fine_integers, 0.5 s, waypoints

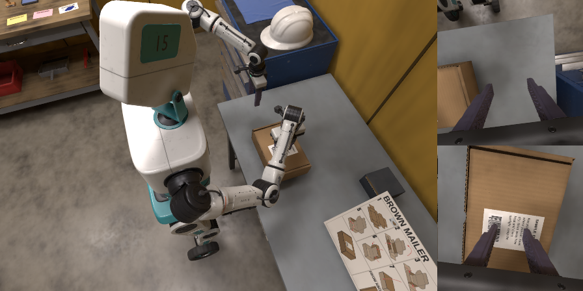R 487 -21 876, 1 0 -100, 100 -2 1, 50. L 453 244 943, 0 0 -100, 3 100 0, 66. Base. Camera 89 -484 1928, 11 48 -87, 95 -32 -6
48659,-2133,87648,22313,21951,144,4983,45336,24419,94346,500,31385,-35,6627,0,0,0

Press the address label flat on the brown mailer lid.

48675,-2180,88373,22339,21972,56,8582,45417,24436,94255,501,31400,-38,6627,4,6,4
